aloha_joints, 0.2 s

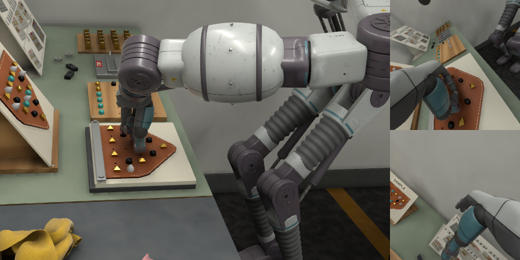R joints 109 36 -39 104 54 -111 43, 771 -187 1201, 0 0 -100, 100 0 0, 119, tips 21 -14 152, 30 130 154, 6 130 155. L joints 100 64 -78 95 113 -70 -74, 674 331 803, 1 5 -100, 10 99 5, 0, tips 24 -42 133, 28 -69 135, 9 -55 80. Torso joints 375. Camera 1036 1355 1357, -40 -81 -42, -91 41 8
[1.738, 1.114, -1.370, 1.652, 1.968, -1.218, -1.285, 0.00, 0.024, -0.042, 0.133, 0.028, -0.069, 0.135, 0.009, -0.055, 0.080, 1.899, 0.629, -0.689, 1.817, 0.943, -1.934, 0.756, 1.00, 0.021, -0.014, 0.152, 0.030, 0.130, 0.154, 0.006, 0.130, 0.155, 0.375]

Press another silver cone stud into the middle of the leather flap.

[1.739, 1.118, -1.365, 1.657, 1.968, -1.225, -1.281, 0.00, 0.024, -0.042, 0.134, 0.028, -0.068, 0.135, 0.009, -0.055, 0.080, 1.900, 0.628, -0.689, 1.816, 0.943, -1.935, 0.756, 1.00, 0.021, -0.014, 0.152, 0.030, 0.130, 0.154, 0.006, 0.130, 0.155, 0.375]
